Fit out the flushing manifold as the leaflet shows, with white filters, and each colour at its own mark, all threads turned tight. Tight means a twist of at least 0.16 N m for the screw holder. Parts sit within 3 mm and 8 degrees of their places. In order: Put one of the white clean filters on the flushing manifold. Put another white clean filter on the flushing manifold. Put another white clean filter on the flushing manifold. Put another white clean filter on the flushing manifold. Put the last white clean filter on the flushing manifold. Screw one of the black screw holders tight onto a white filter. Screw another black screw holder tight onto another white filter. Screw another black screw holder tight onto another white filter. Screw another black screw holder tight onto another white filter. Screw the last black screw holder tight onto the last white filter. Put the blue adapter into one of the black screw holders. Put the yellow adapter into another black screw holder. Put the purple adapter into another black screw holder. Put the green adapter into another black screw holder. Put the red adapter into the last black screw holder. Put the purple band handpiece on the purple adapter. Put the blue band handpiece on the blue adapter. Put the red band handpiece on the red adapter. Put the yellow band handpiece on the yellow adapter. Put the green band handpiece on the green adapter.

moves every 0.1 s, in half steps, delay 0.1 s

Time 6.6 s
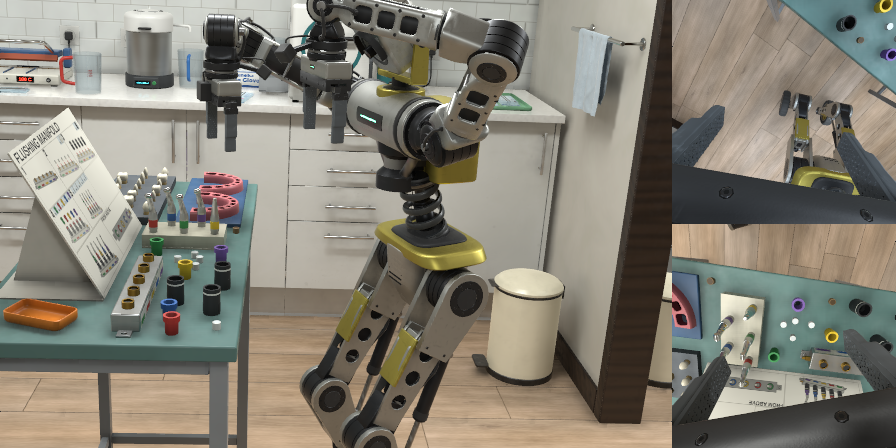C517 R448594674500600500540500409110e450551746 L498577623500600500460500591110e567536607

hold
R500494500 L500494500
R500482500e500482500 L500482500e500482500
R500464500e500464500 L500464500e500464500
R500452500e500454500 L500452500e500454500
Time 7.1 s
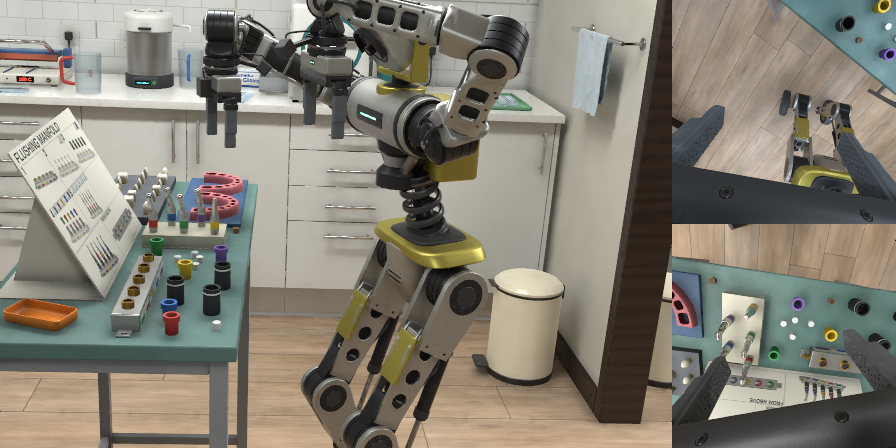C517 R448591674500600500541500409110e450550746 L498574623500600500460500591110e567535607

R500448500e501454498 L500448500e500454503
R500454500e501456498 L500454500e499456502
R500458500e500458500 L500458500e500458500
R500466500e499460502 L500466500e501460498
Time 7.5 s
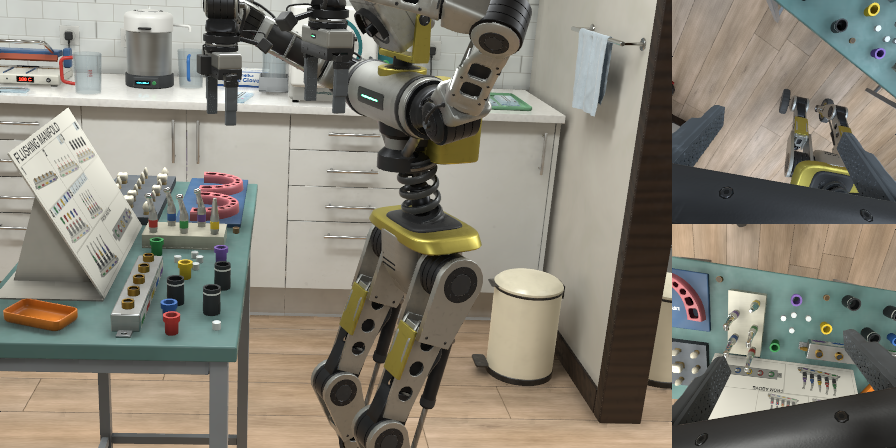C517 R448581674500600500541500409110e450540745 L498563623500600500460500591110e567525607

R500480500e496470502 L500480500e501470496
hold
hold
hold
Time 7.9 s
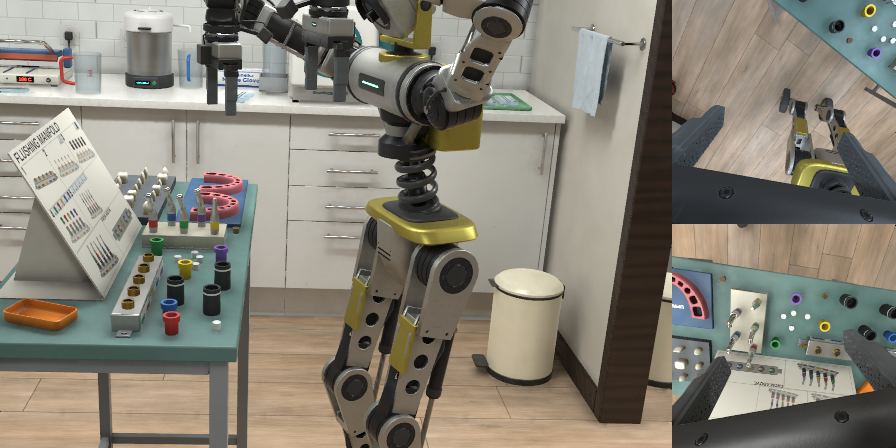C517 R448577674500600500540500409110e449533746 L498559623500600500459500591110e567518607

hold
hold
R497510521500496500500 L500498500
R494526546500492500460
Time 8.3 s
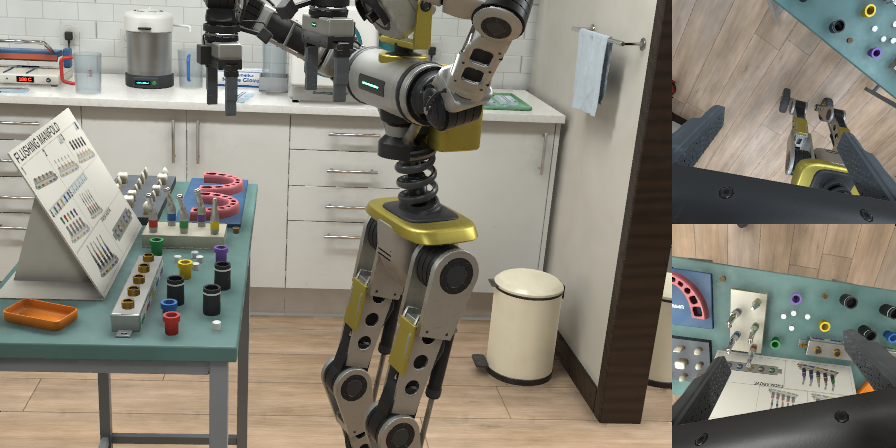C517 R448577675500600500541500409110e450534746 L498559623500600500460500591110e567519607

R493540571500490500460
R491548586500486500460
R492552591500484500460
R492552591500486500476
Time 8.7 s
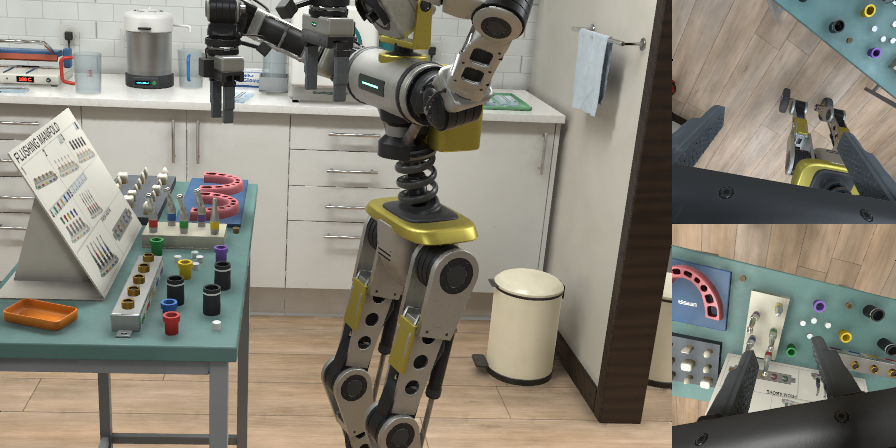C517 R447586691500600500549500413038e445538760 L498559623500600500460500591110e567519607

R492552591501486498500e496530592
R490552593501484498500e504530592
R490554593500484500500e510536591
R490554593502486501500e516538591
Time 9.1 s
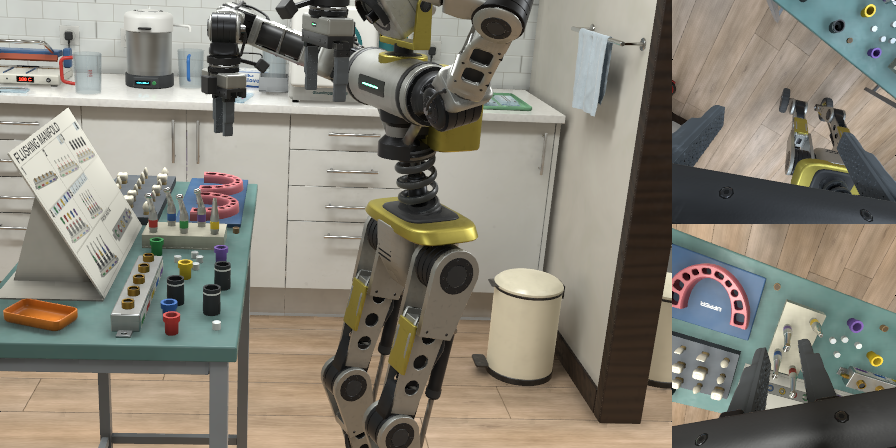C517 R445598711500600499559500419028e444545781 L498559623500600500459500591110e567519607

R492552591502486501500e524536588
R492552591501486498500e533536587
R492552591501486498500
R492550588500486500500
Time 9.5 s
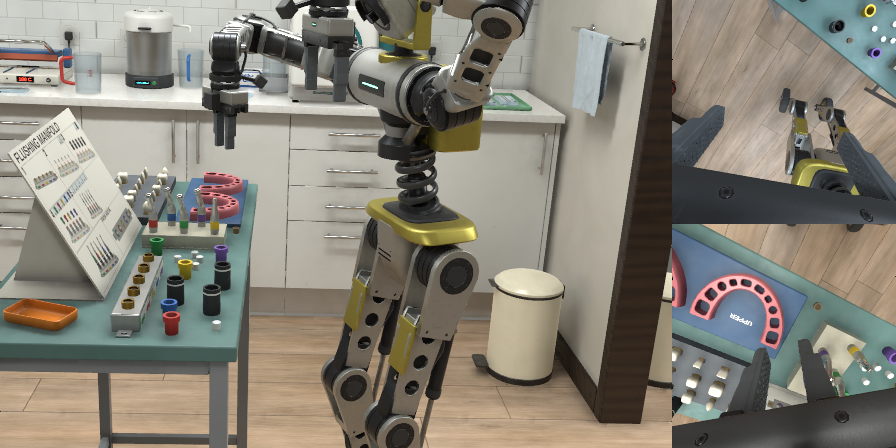C517 R443610731500600500567500426028e450553801 L498559623500600500459500591110e567519607

R493540571500488500500
R496528550503492500500
R497514524
hold
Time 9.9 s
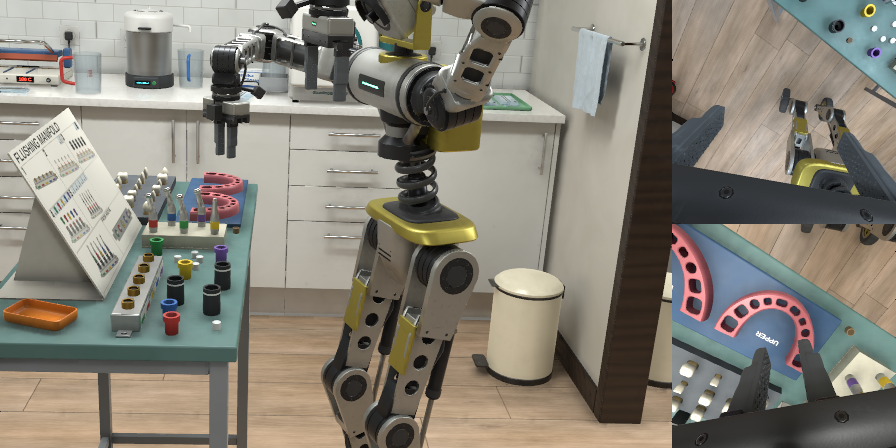C517 R443618745500600500573500431028e459560815 L498559623500600500460500591110e567519607

R500500500500500500500
hold
hold
B500500505
B501500515
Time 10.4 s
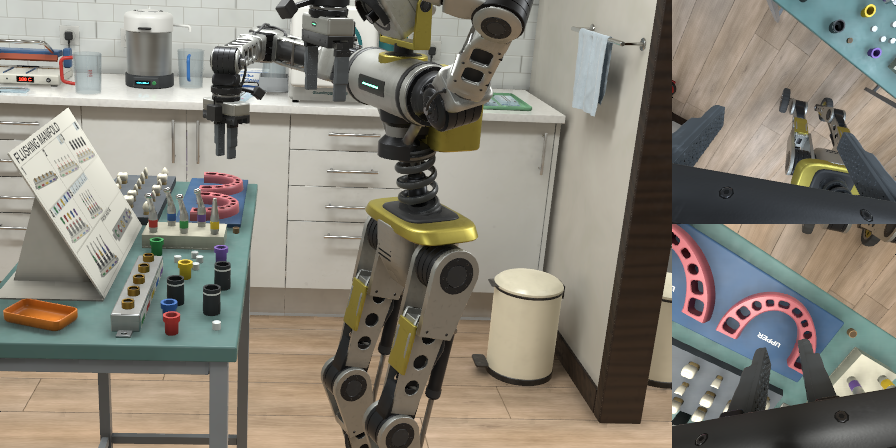C517 R443618745500600500573500432028e459561815 L498559623500600500459500591110e567519607

B502500526
L501500498 B502500536
R498500499 B503500545
B503500554
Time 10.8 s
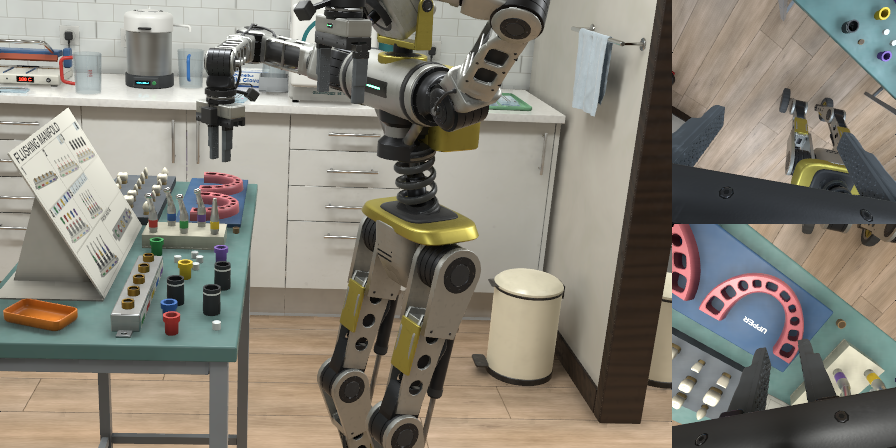C517 R440618735500600500579500438028e452561809 L506559618500600500452500587110e574519608

R500500497 B504500562
L501500498 B504500568
B504501572
B504501576
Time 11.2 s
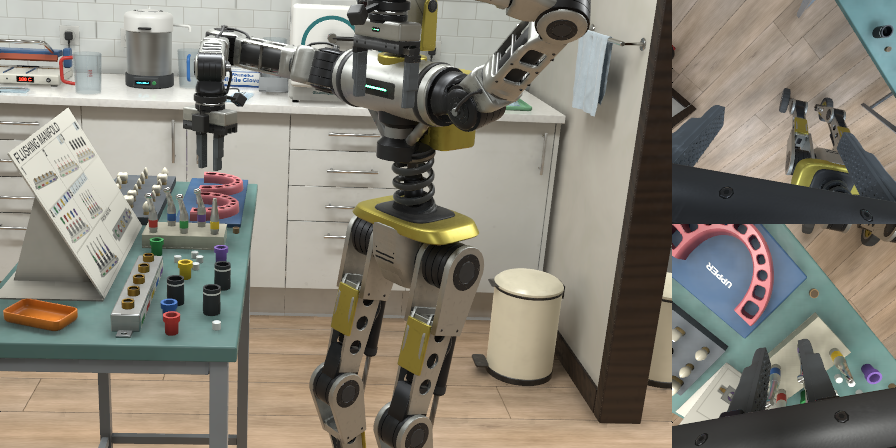C517 R437618713500600500589500454028e436560788 L525559611500600500436500577110e593519614

B505500578
B505500579
B505500578
B504501576
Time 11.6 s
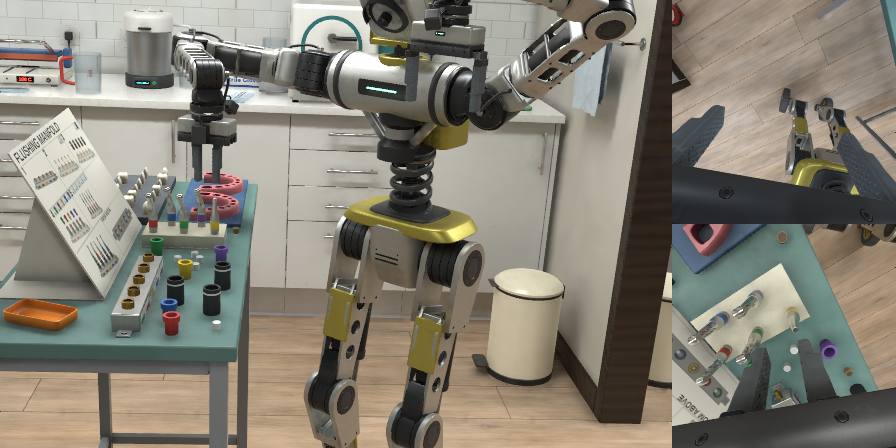C517 R440618686500600500597500477028e421560759 L549559608500600500419500559110e614519627

B504501572
B504500567
B504500560
B503500553
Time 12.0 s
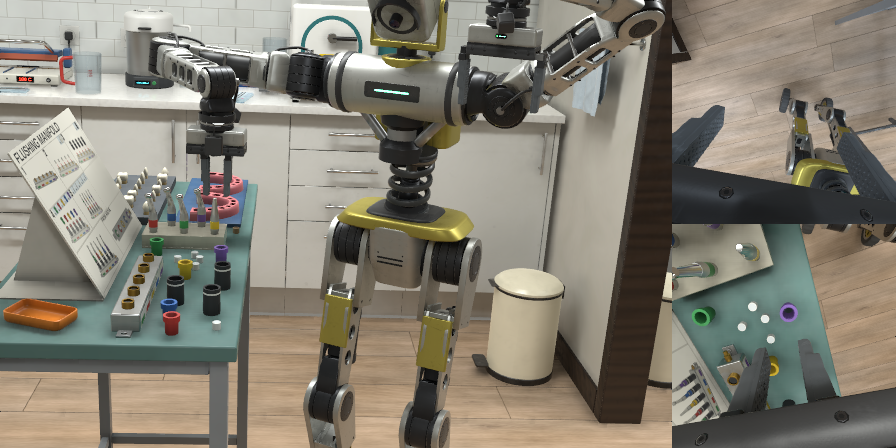C517 R448618663500600500600500498028e413560729 L572559610500600500409500541110e632519643

B502500544
B502500535
R499500502 L497500500 B502500525
B501500514
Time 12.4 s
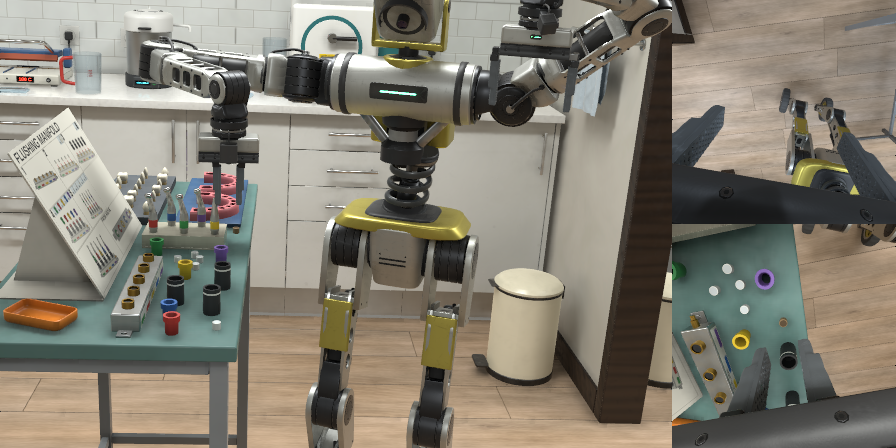C517 R455618651500600500599500511028e412560710 L584559613500600500404500529110e640519655

R499500502
L499500502
hold
hold
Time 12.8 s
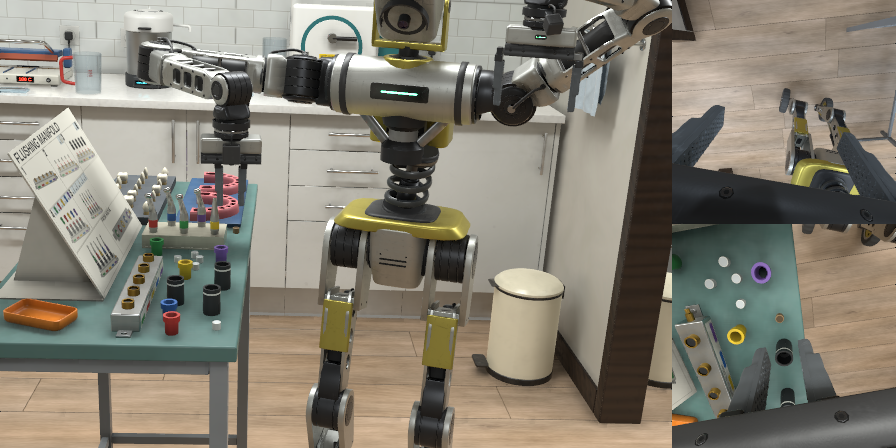C517 R456618650500600500599500512028e412561707 L585559614500600500404500527110e641519657

hold
hold
R497494503500512500500
R492492506500528500500
R485504514500554500500
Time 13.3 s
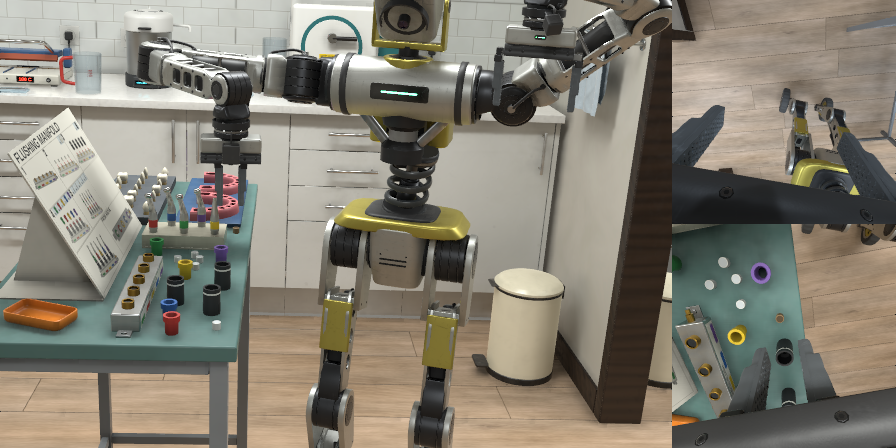C517 R455617650500600500600500509028e412560708 L585559614500600500404500527110e641519657

R480518520500576500500
R477530523500588500500
R475534523500592500500
R475536523500594500500
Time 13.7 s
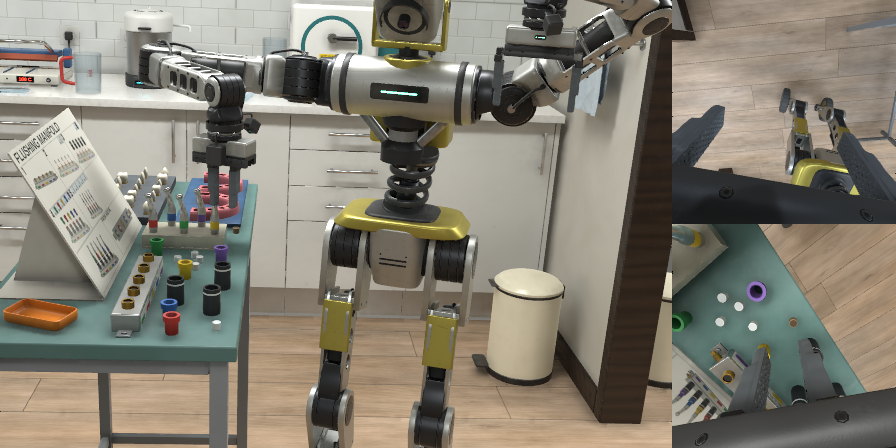C517 R452620654500600500591500458028e412563714 L585559614500600500404500527110e641519657

R476538524500592500500
R476542524500592500500
R475542523500594500500
R475544523500594500500
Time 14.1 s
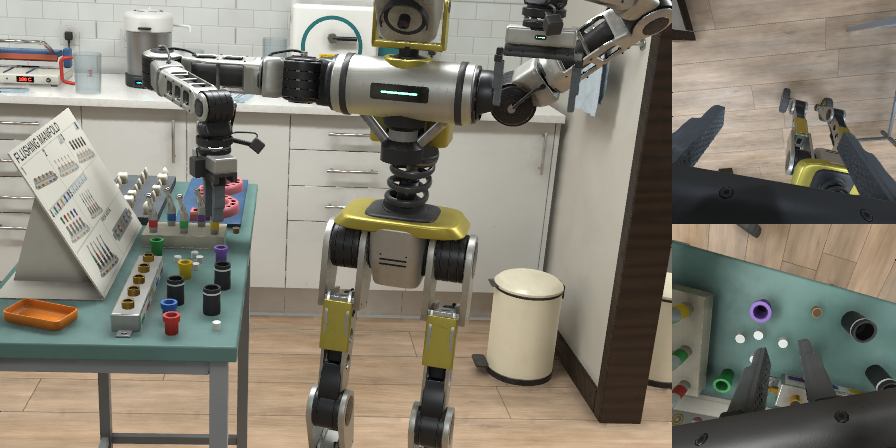C517 R446629659500600500543500409028e411566722 L585559614500600500404500527110e641519657

R476546521500592500500
R477550523500588500500
R479550521500582500500
R484546515500556500500
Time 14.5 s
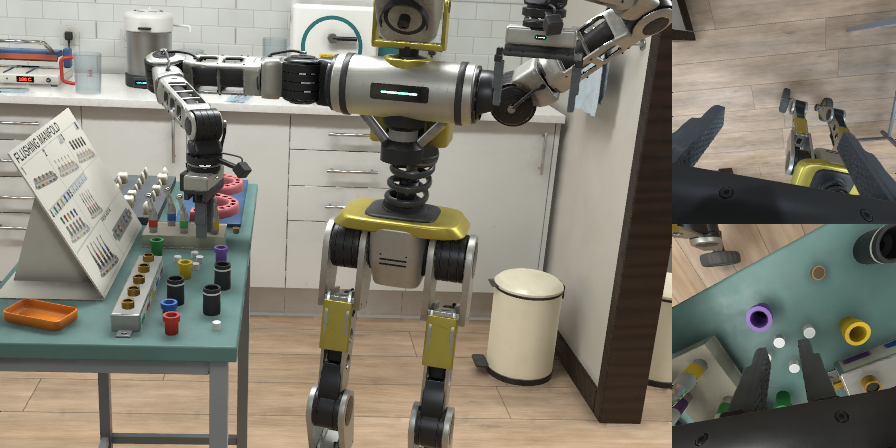C517 R441639664500600500475500403028e412568728 L585559614500600500404500527110e641519657

R492538506499528502500
R497522503499512502500
hold
hold
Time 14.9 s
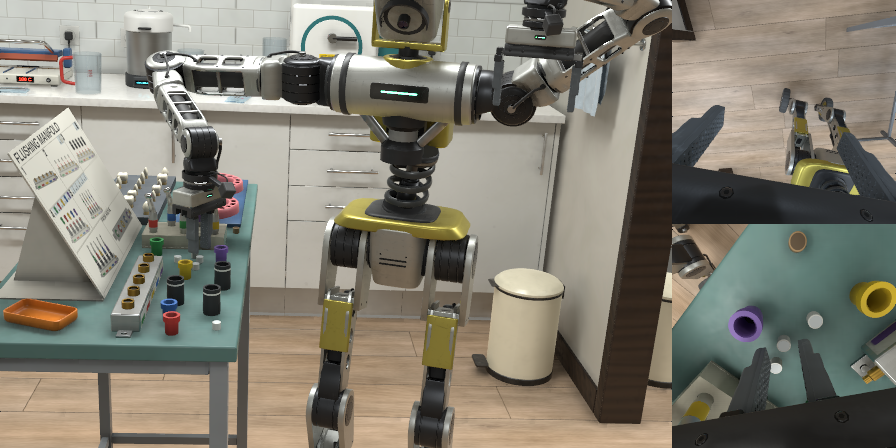C517 R439647666500600500449500414028e412569729 L585559614500600500404500527110e641519657

hold
R501512498
R501524498
R500526500
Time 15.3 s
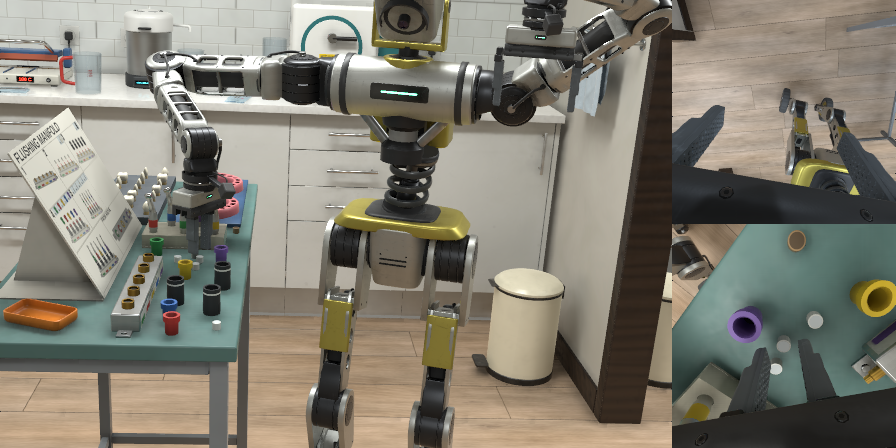C517 R439648666500600500449500414028e412569729 L585559614500600500404500527110e641519657

R500520500
hold
R500502500
hold
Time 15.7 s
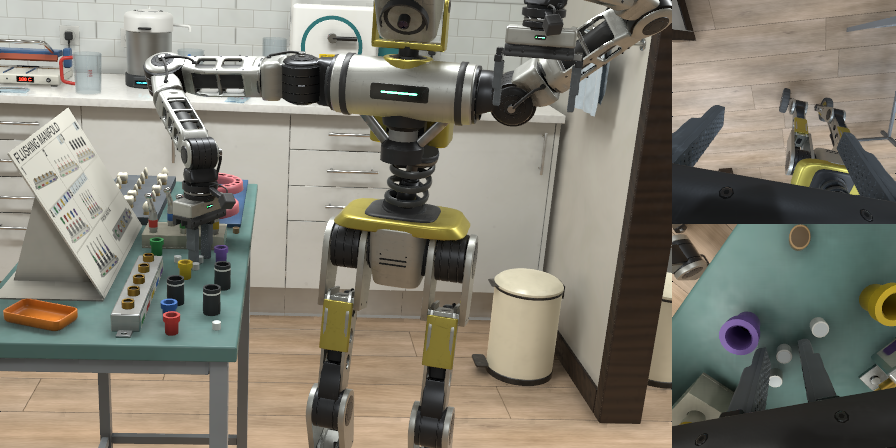C517 R439652666500600500449500414028e412570727 L585559614500600500404500527110e641519657

R500500500500498500472
hold
hold
hold
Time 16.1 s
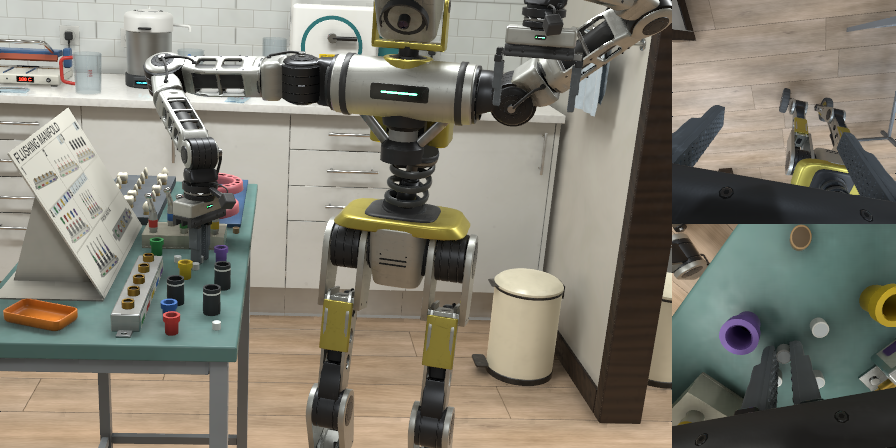C517 R439652666500600500449500414013e412570727 L585559614500600500404500527110e641519657

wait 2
R500482497
R495462490
R481452467
R468452443
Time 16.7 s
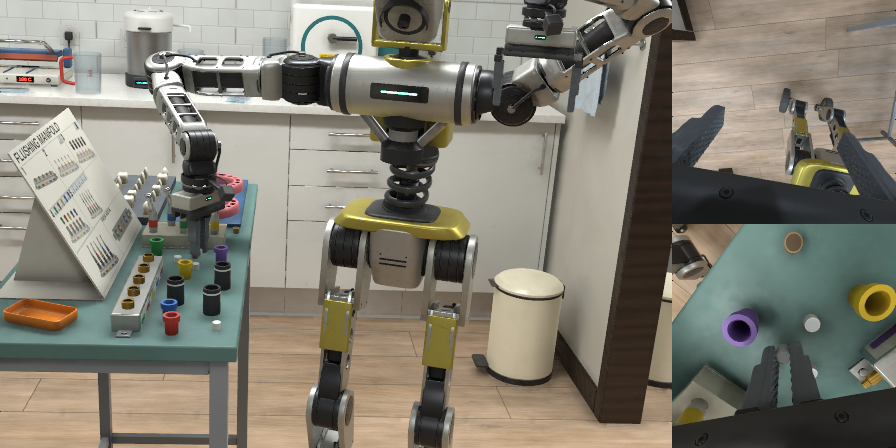C517 R438647664500600500449500414012e412569728 L585559614500600500404500527110e641519657

R458456423
R452462415
R450470411
R450476411e502492428
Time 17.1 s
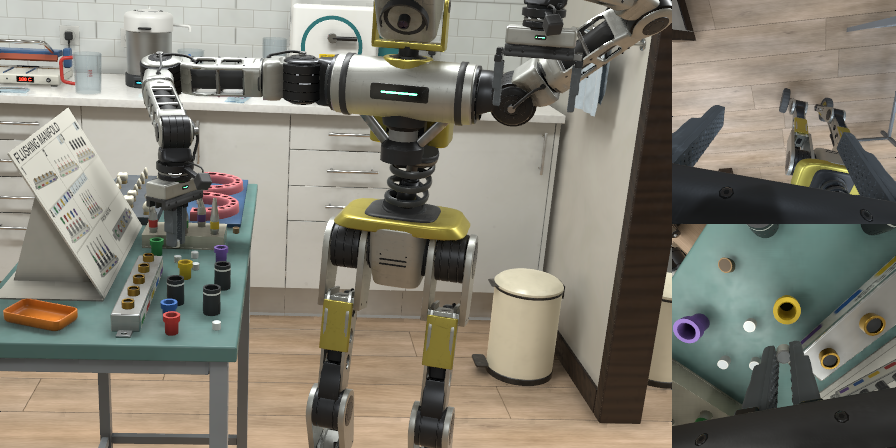C517 R428638648500600500449500414012e411569718 L585559614500600500404500527110e641519657

R455488418e508494430
R460500430e509496438
R476516458
R489524482
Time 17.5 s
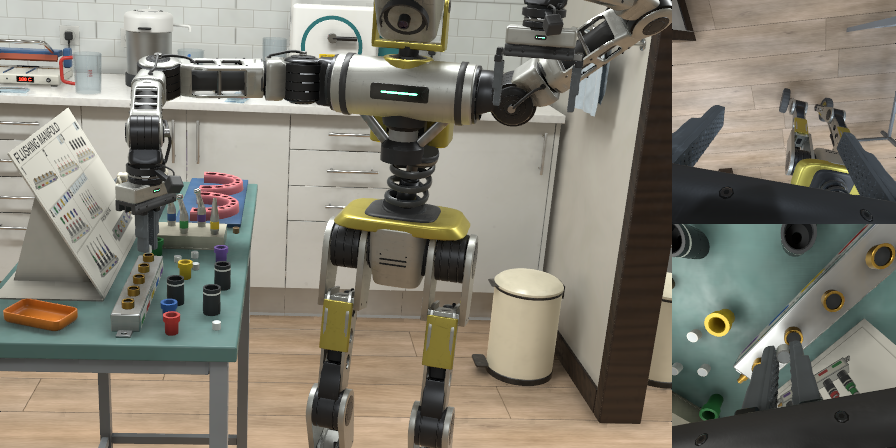C517 R419636631500600500449500414012e413568703 L585559614500600500404500527110e641519657

R497520497
hold
hold
hold
R500504500
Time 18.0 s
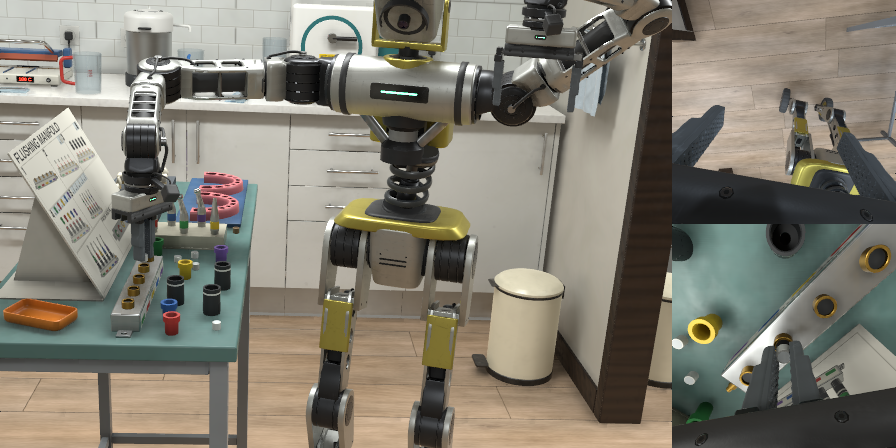C517 R418639630500600500449500414012e413569701 L585559614500600500404500527110e641519657

R502510501501502498500
R502512501
R500512500500500500500
R500510500
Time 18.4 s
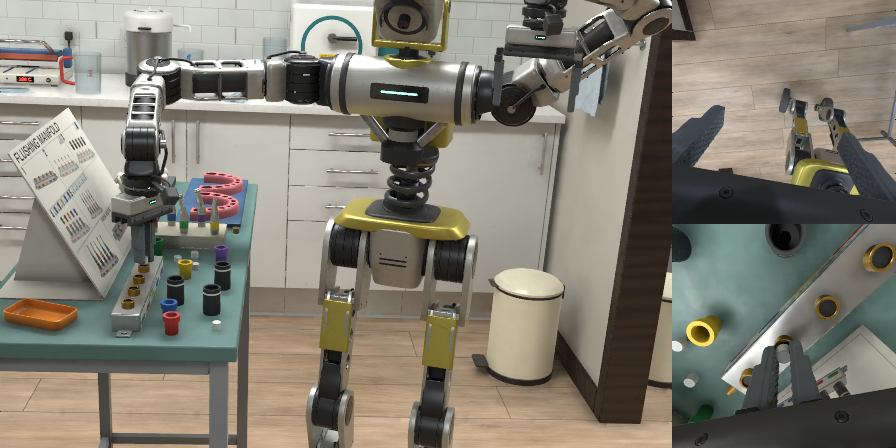C517 R418641630500600500449501414012e413569700 L585559614500600500404500527110e641519657

R500506500
hold
hold
R500502500500500500513
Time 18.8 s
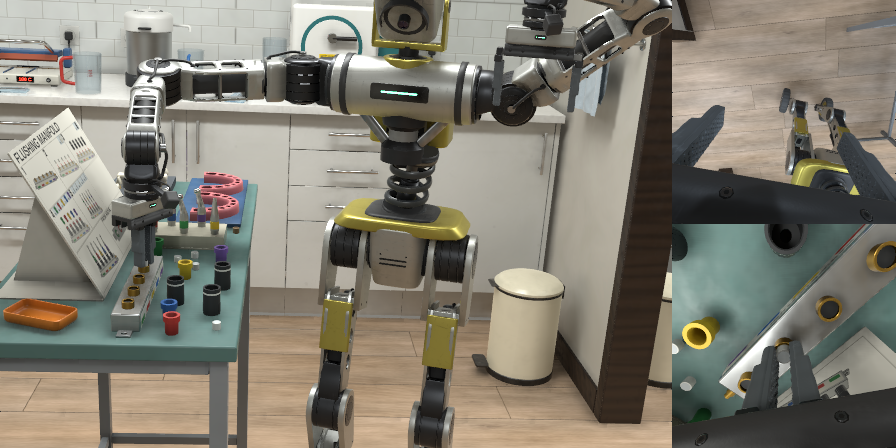C517 R418642630500600500449500414012e413570700 L585559614500600500404500527110e641519657

hold
R500500500
hold
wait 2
R500484500
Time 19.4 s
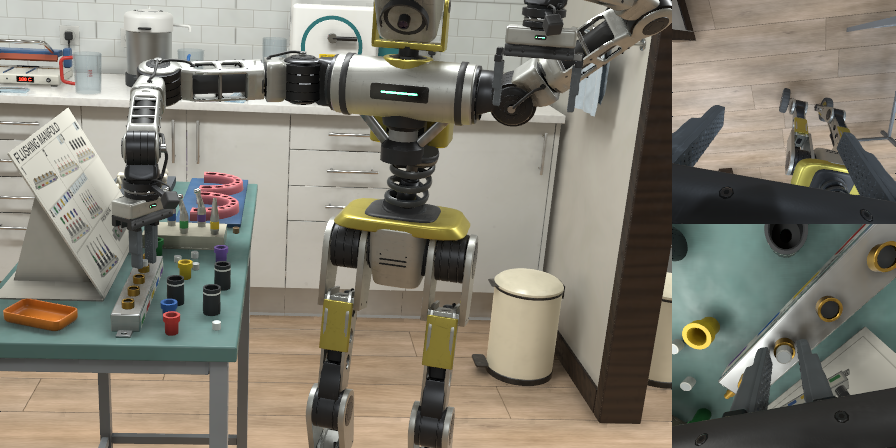C517 R418642630500600500449500414025e413570700 L585559614500600500404500527110e641519657

R502470507500498500503
R507470528500488500500
R513482554500480500500
R518494574500472500500
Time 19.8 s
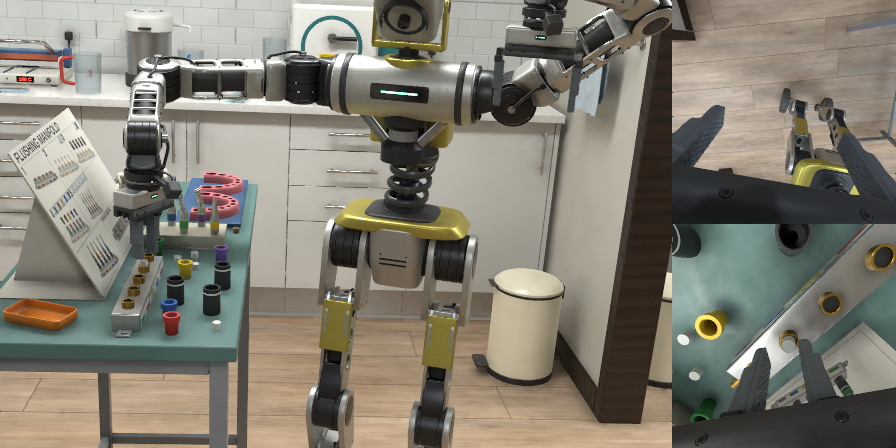C517 R419638633500600500452500412028e413568703 L585559614500600500404500527110e641519657

R523504586500466500500
R524512591500464500500
R523520589501464498500
R521528582501468498500
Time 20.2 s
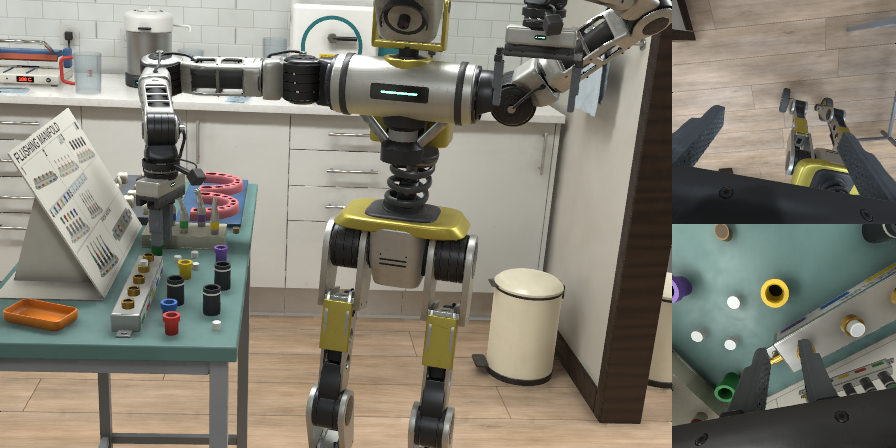C517 R424638651499600499474499403028e411568720 L585559614500600500404500527110e641519657

R517534568501474498500
R510534540501484498500
R505530515500494500500
R502518504500498500500
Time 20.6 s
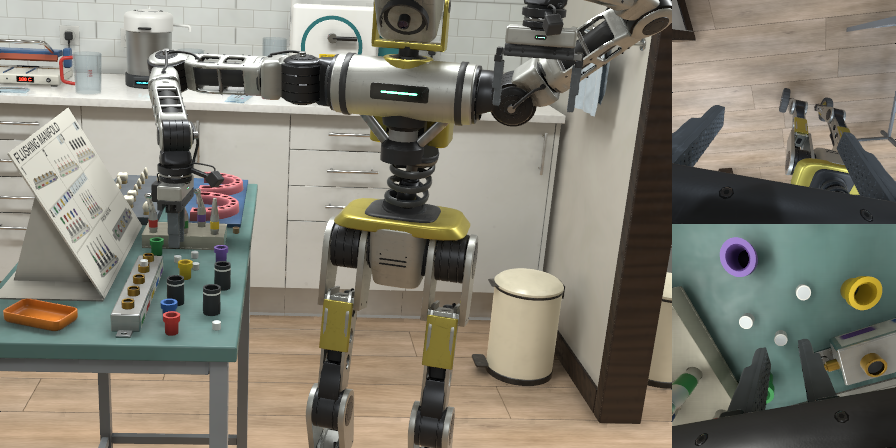C517 R428645665500600500494500400028e413569732 L585559614500600500404500527110e641519657

R500506500
hold
hold
R501514498
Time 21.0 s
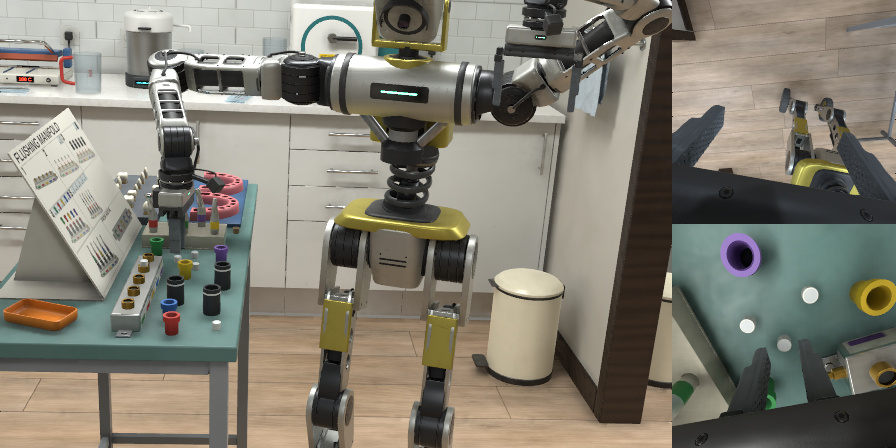C517 R428647665500600500495500400028e413569732 L585559614500600500404500527110e641519657

R501526498
R500526500
R500520500
hold
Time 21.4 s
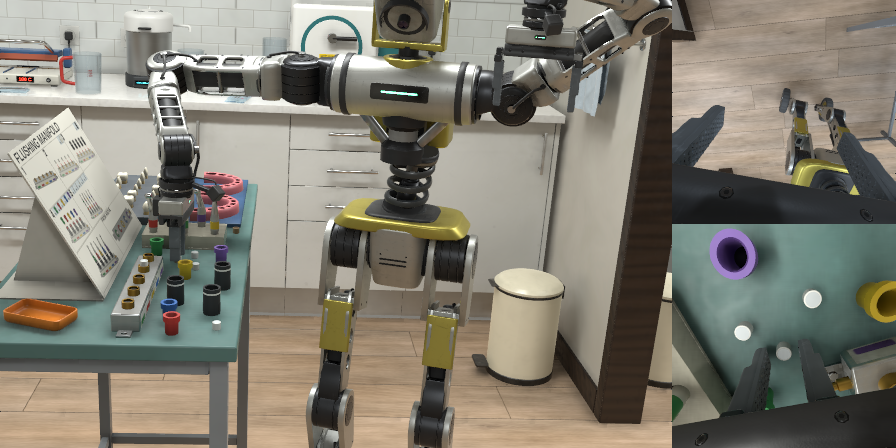C517 R428652665500600500494500400028e413569731 L585559614500600500404500527110e641519657

R500502500
hold
R500500500502500501472
hold
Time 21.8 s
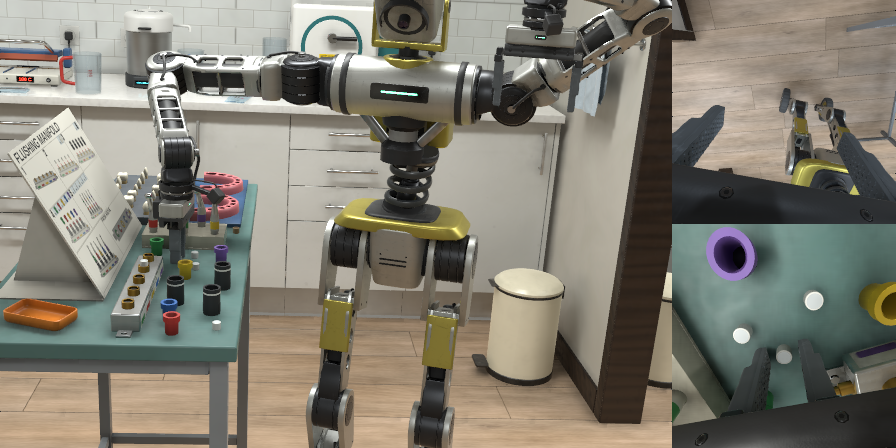C517 R428652665500600500494500400028e413570730 L585559614500600500404500527110e641519657

R500500500500500500500
hold
hold
hold
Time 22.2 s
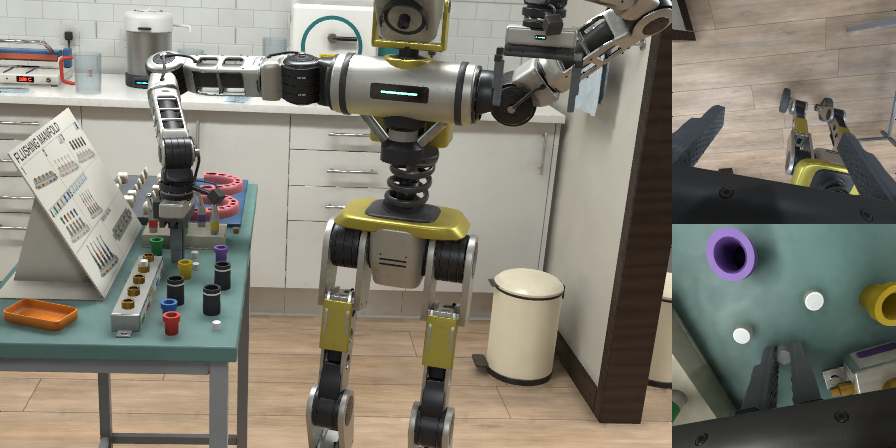C517 R428652665500600500495500400013e413570730 L585559614500600500404500527110e641519657

R497482495
R492464485
R484454464
R475450446
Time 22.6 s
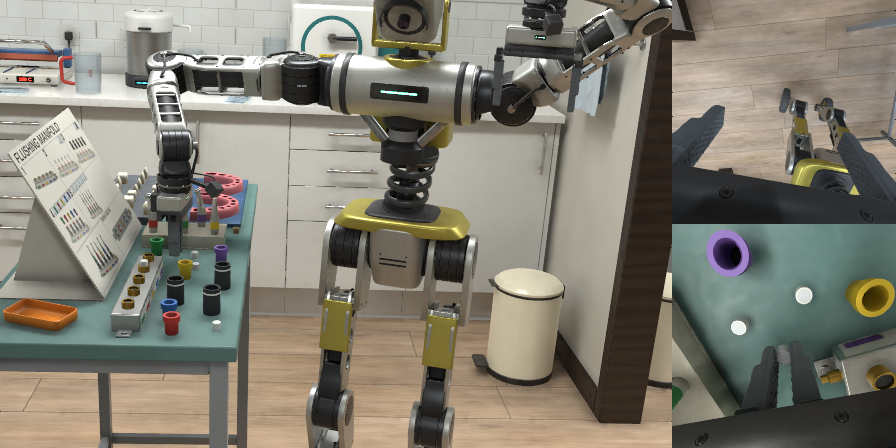C517 R427647663500600500494500400013e413569730 L585559614500600500404500527110e641519657

R469450435
R469458433
R472472441e497492449
R477488453e497490458
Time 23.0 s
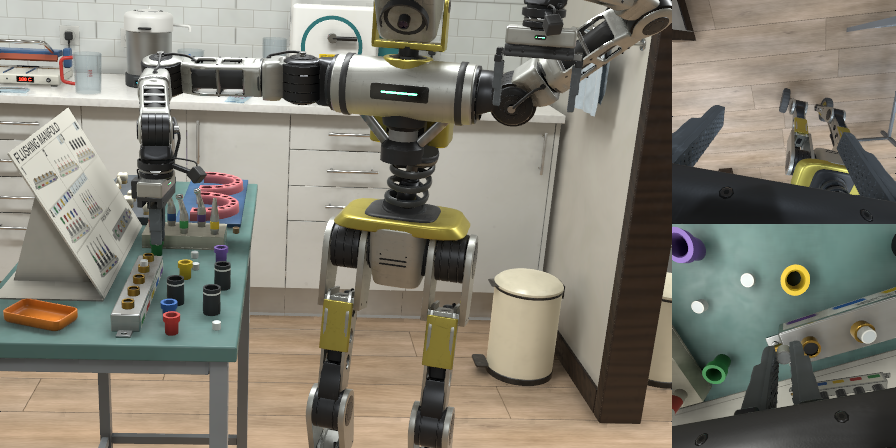C517 R420638649500600500495500400013e411569721 L585559614500600500404500527110e641519657

R486508474
R495520490
hold
R500504500
